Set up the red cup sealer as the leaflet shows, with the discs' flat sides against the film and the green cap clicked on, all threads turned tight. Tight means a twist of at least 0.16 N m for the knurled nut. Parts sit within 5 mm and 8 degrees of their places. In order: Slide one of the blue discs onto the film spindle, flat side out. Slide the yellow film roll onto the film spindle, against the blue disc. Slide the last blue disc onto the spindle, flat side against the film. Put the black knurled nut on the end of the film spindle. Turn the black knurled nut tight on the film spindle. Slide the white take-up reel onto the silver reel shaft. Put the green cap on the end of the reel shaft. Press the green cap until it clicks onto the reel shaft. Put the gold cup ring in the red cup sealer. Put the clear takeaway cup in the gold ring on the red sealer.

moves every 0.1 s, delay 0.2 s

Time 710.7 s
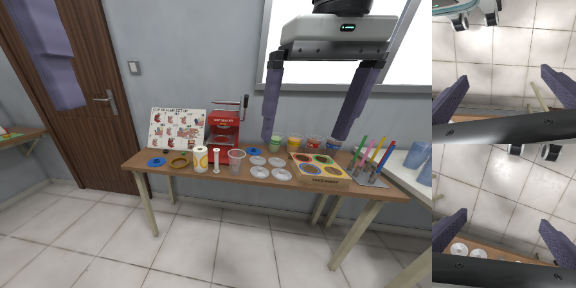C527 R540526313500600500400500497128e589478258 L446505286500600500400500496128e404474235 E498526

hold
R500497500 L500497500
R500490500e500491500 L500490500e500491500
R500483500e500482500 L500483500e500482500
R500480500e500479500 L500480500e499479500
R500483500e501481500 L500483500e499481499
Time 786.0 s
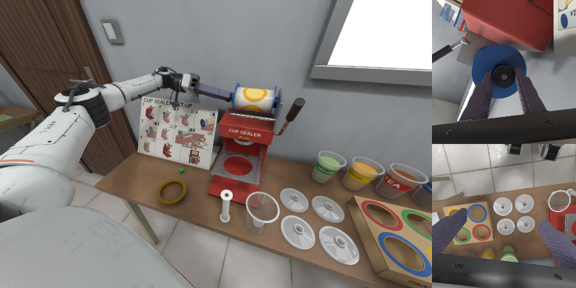C538 R583521274500600500417500556128e590474202 L513546392596522484510526596038e422534332 E534537

L500500500549511492500
L501500500550511492500
L501500500550511492500
L501500500549511492500
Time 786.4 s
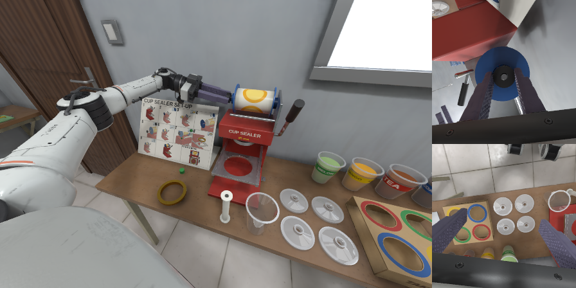C538 R583522274500600500417500556128e590474201 L513547392596522485523460589037e421536332 E534537

L500500501549511492500
L500500501550511492500
L500500501550511492500
L500500501550511493500e501501500
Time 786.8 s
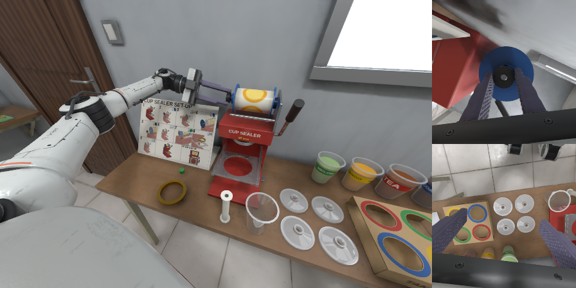C538 R583522274500600500417500556128e590474201 L513547392597521485525409532038e421539332 E534537

L501500500550511493500
L501500500550511493500
L501500500550511493500
L501500500550510493500
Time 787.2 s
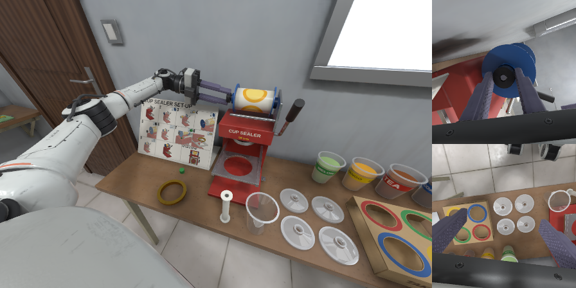C538 R583522274500600500417500556128e590474201 L513547392597520484509415448038e422540332 E534537

L501500500550510493500
L501501500550511493500
L502501500549511492490e502501501
L502501500549511492500
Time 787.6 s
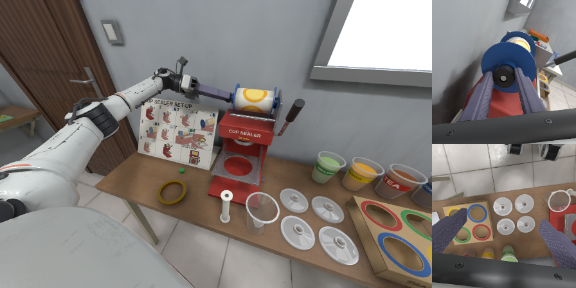C538 R583522274500600500417500556128e590474202 L513547392596521485490476404038e422542333 E534537

L502501500550511492500
L502501500550511492500
L501501500549511492500
L501501501549511493500
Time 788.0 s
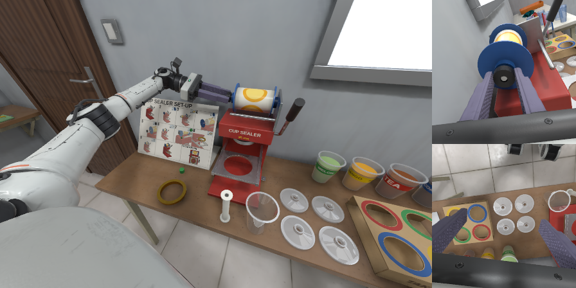C538 R583522274500600500417500556128e590474202 L513546392597521485477542412037e423543333 E534537

L501501501550511493500
L500500501552511492490
L501499500548511493490
L501500500530507496490
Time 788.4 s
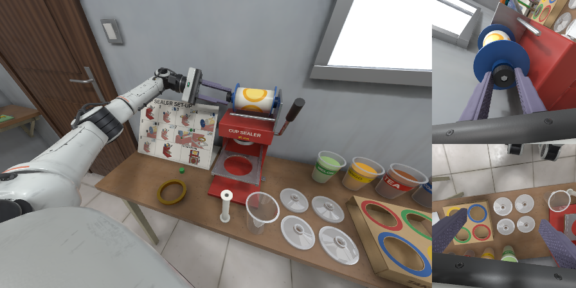C538 R583522274500600500417500556128e590474201 L513547392597521485475592468038e423546332 E534537

hold
L501500499503501500500
hold
hold
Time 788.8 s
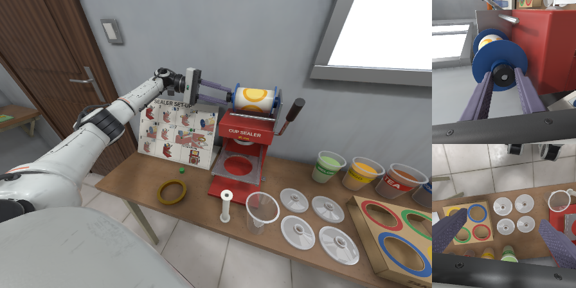C538 R583522274500600500417500556128e590474202 L513547392597521485478597494038e424546333 E534537

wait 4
L501500499502501500513
hold
hold
hold
L501500500
hold
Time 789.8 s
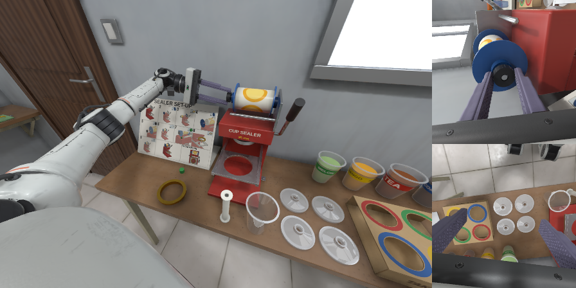C538 R583522274500600500417500556128e590474202 L513547392597521484478597495051e424546333 E534537

L495499501
L485497502
L479497500496499502500
L479501493491496505500
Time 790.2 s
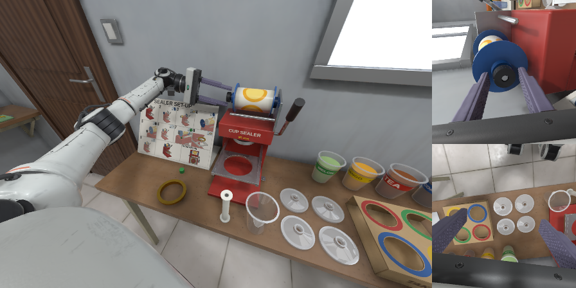C538 R583522274500600500417500556128e590474202 L510546393596521484478597496051e423546333 E534537

L479506484487495507500e463496484
L478510475485494508500e457497479
L480513467485494508500e455497474
L482517462485494508500e457493472
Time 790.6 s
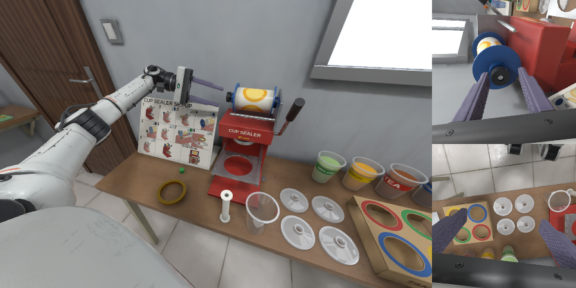C538 R583522274500600500417500556128e590474202 L501548386595528487470592476051e409545326 E534537

L485519459484494508500
L487521456484495509500
L490523454485495509503
L492525453485495508500
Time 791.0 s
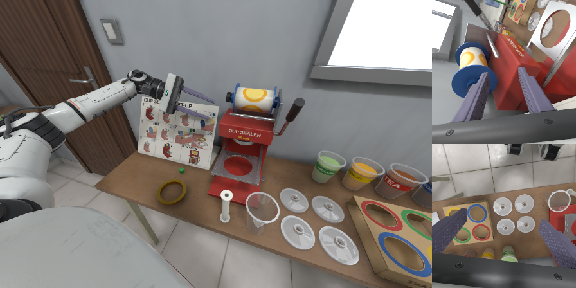C538 R583522274500600500417500556128e590474202 L494556368592537489462579452051e391540313 E534537

L495526453484495508500
L497527453484495508500
L498528453485494508500
L500529454485494509500
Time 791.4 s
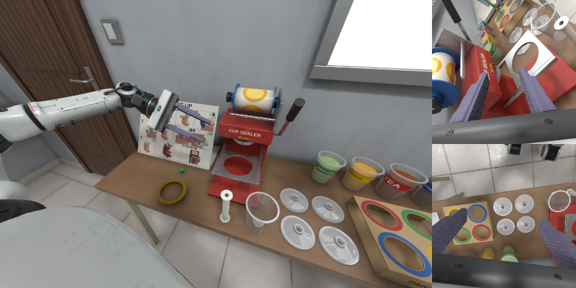C538 R583522274500600500417500556128e590474202 L491567350588545488459563434054e381533300 E534537

L502529456485495509500
L503530459485495508500
L506531464485494508500
L509531469484494508500
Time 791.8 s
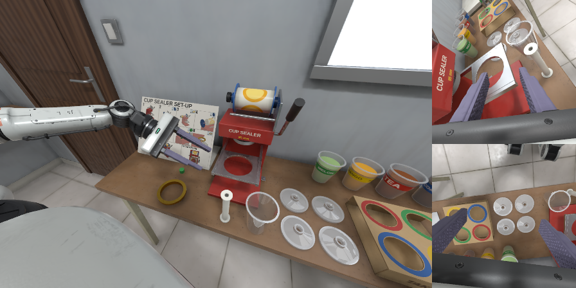C538 R583522274500600500417500556128e590474202 L492580330583553485460540418054e378527294 E534537

L512531477484494508500
L515531485485495509500
L516526492488495508500
L513518497491496505500
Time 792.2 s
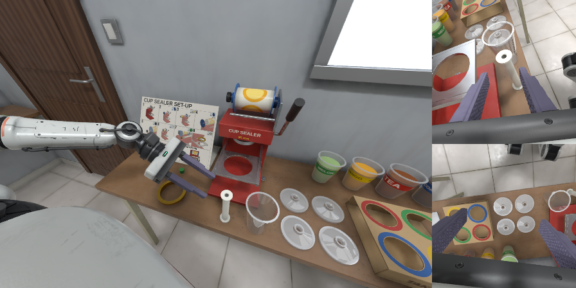C538 R583522274500600500417500556128e590474202 L497595317577559478465510407054e381531300 E534537

L508509499495498503500
L503503500
hold
hold
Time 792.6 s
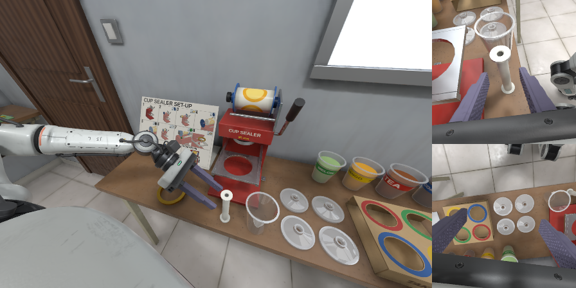C538 R583522274500600500417500556128e590474201 L501601316575561475468500405054e384537305 E534537

L505504499500499500500
L510508497
L514511495
L515513494500500500490
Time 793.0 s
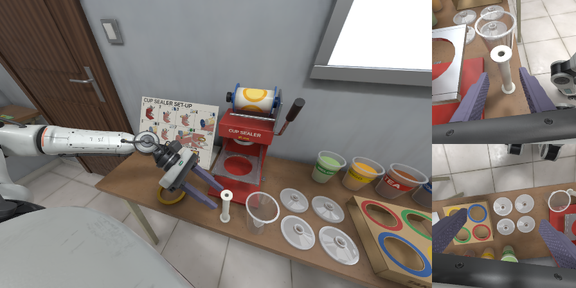C538 R583522274500600500417500556128e590474202 L503602315575561476469500405054e385539306 E534537

L513511495
L509508497
L505504499
hold
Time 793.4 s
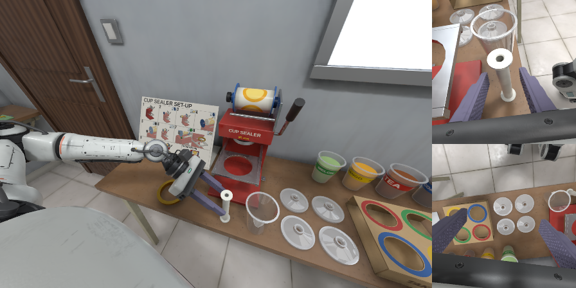C538 R583522274500600500417500556128e590474202 L509607313575561476469500405054e389545310 E534537

hold
hold
hold
hold
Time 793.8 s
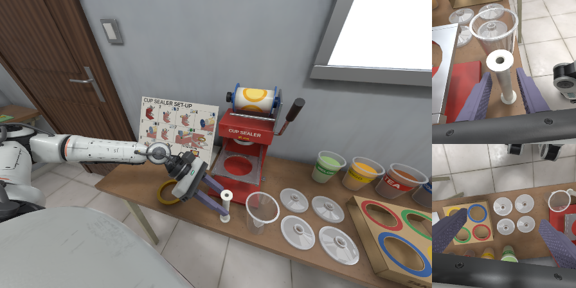C538 R583522274500600500417500556128e590474202 L510607313575561476469500405044e389545310 E534537

L500500500499500500469
hold
L500500500500500500500
hold
L500497500499499499490
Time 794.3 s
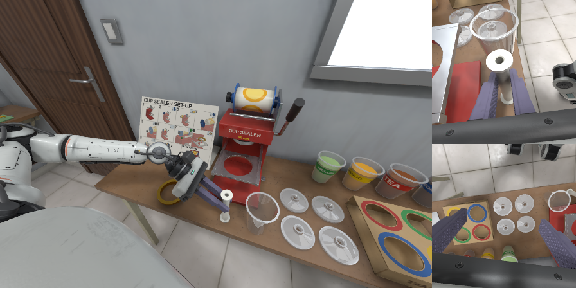C538 R583522274500600500417500556128e590474202 L510607313575561475469500405021e389545310 E534537

L500490500498498499490
L499482501495496498500
L498476503490493496500
L496474506487490495500
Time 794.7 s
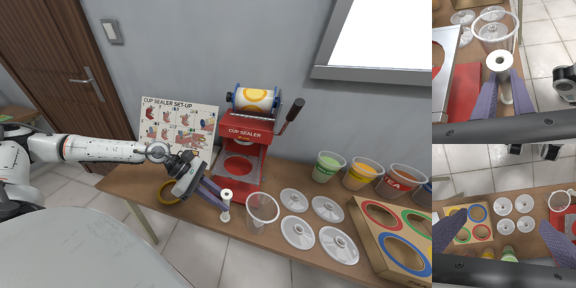C538 R583522274500600500417500556128e590474202 L509604313576560476471498404020e388543309 E534537

L495473509486490494500
L494473510486490494500
L493474512487491494500
L494478512489492495500
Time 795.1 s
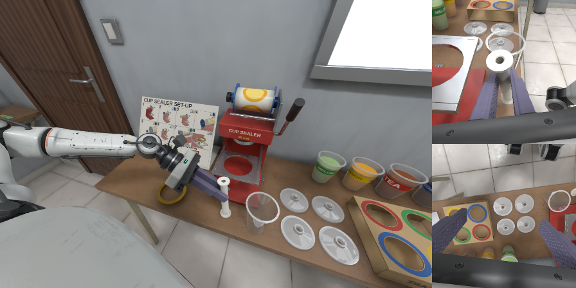C538 R583522274500600500417500556128e590474202 L507591317585548477487478403020e384536304 E534537

L495484510491494496500
L497490506495497498500
hold
hold
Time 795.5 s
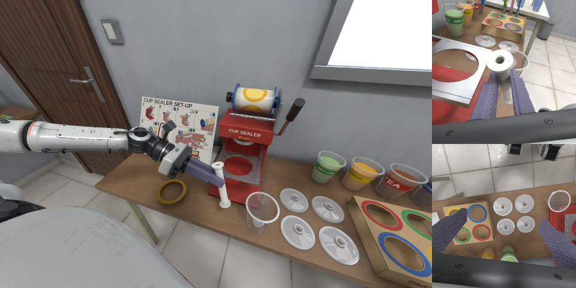C538 R583522274500600500417500556128e590474202 L505584321589540479493466406020e382532301 E534537

hold
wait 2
L500501499
hold
hold
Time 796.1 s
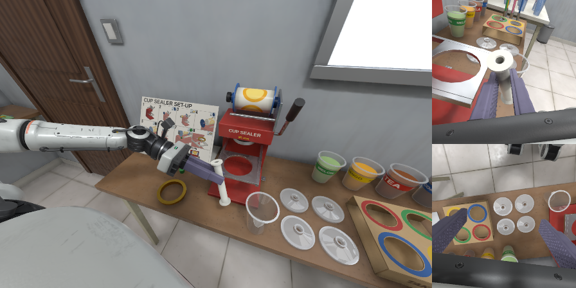C538 R583522274500600500417500556128e590474202 L505583321589540479494466406020e382532301 E534537

hold
L498494504497497499500
L496488509493495497500
L494482514490493496500
L492477519487491495500
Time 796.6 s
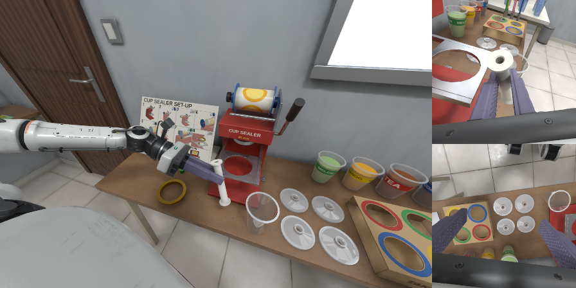C538 R583522274500600500417500556128e590474202 L504581323591537481496461408020e381531300 E534537

L491475522486490495500
L491474525486490495500e495499492
L492475527486490494500e496501494
L492477528486489494500e498496495
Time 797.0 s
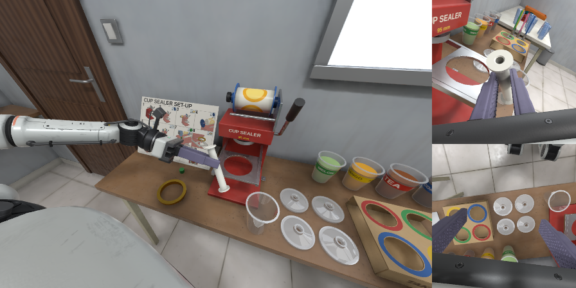C538 R583522274500600500417500556128e590473202 L500572331595528487505445417020e379529296 E534537

L492479530485489495500e498496496
L492478530486489495500
L492478530486489495500
L491481531486489496500
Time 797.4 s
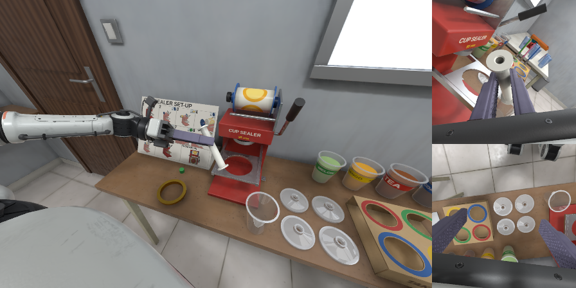C538 R583522274500600500417500556128e590474202 L496560345598518499513426434020e379527295 E534537

L492483531486488496500
L492485530486488495500
L491487530487488495500
L491489529487488495500
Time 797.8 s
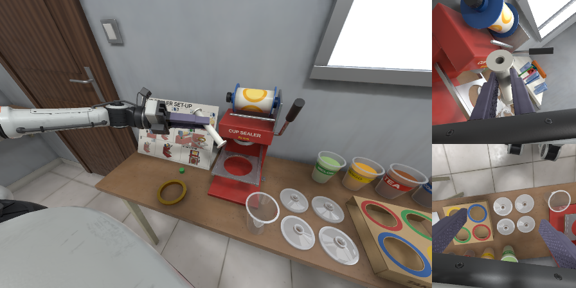C538 R583522274500600500417500556128e590474202 L492553359598512513517412455020e379527294 E534537

L492492528487488496500
L492495525487488496500
L492499522487488495500
L492502520487488495500
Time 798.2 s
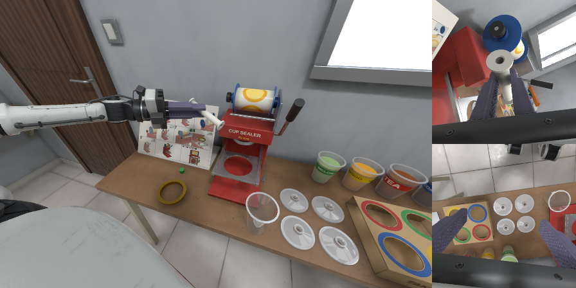C538 R583522274500600500417500556128e590474201 L489549370596510527517405475020e379526294 E534537

L493506517487488496500
L494509514487488496500
L496510510487488496500
L499510506488488496500
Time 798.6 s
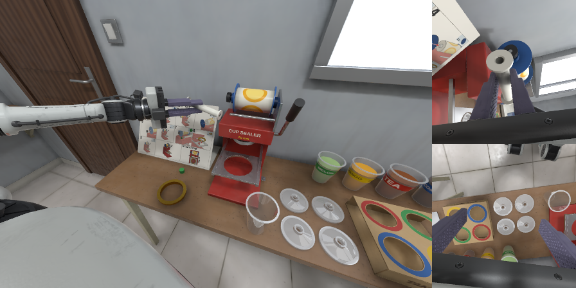C538 R583522274500600500417500556128e590474201 L486551379590511542513401498020e378526294 E534537

L501508503491491497500
L503504500494495498500
L502502499497497499500
hold
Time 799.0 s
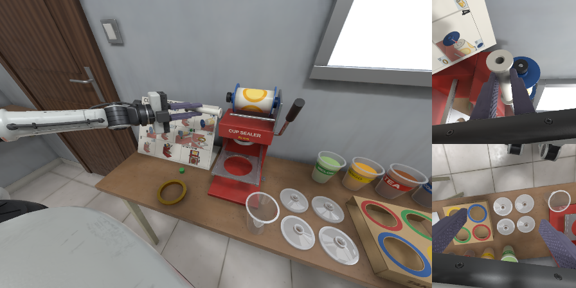C538 R583522274500600500417500556128e590474202 L486555381583514554506402516020e378528293 E534537

hold
hold
hold
hold
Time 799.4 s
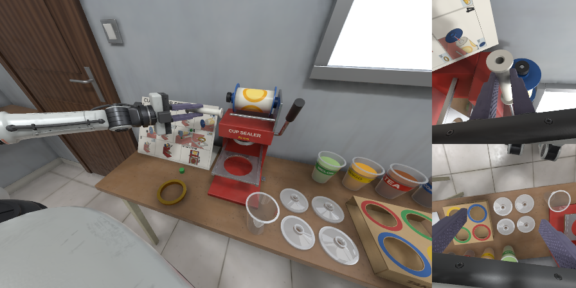C538 R583522274500600500417500556128e590474202 L486555381582514555505402517020e377529293 E534537

L500499501
hold
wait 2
L507500497
L515500495
